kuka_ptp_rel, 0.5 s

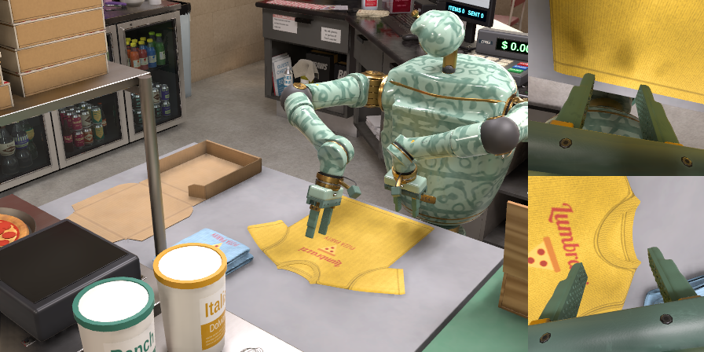R joints 107 22 -105 84 104 -84 -4, 615 -112 953, 34 -4 -94, 94 5 34, 66. L joints 112 6 -113 116 128 -74 117, 285 -7 901, -24 2 -97, -8 -100 0, 45. Torso joints 290. Base. Camera 1872 635 1810, -73 -53 -43, -58 81 -1

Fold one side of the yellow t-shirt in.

R: PTP_REL {A1 -3.24, A2 -5.15, A3 2.55, A4 -8.74, A5 1.11, A6 -1.70, A7 -23.33}
R: GRIP(58.5)
L: PTP_REL {A1 -0.61, A2 -0.18, A3 -0.55, A4 0.06, A5 -1.09, A6 0.57, A7 0.21}
